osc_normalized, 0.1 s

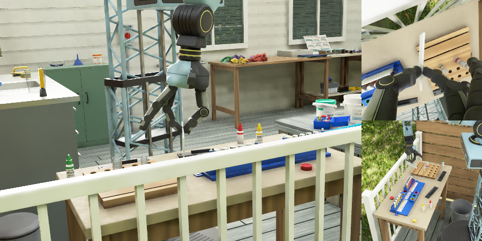R 558 -388 177, -8 -11 -99, -66 -74 14, 0, tips 0 -12 175, 30 104 172, 0 9 177, -30 105 172. Camera 1372 -1140 432, -72 66 -21, 68 73 -5

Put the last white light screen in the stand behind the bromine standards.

[0.019, 0.071, 0.007, -0.003, -0.009, 0.221, 0.99, 0.000, 0.000, 0.000, 0.000, -0.011, 0.001, 0.000, 0.000, 0.000, 0.000, 0.000, 0.000]
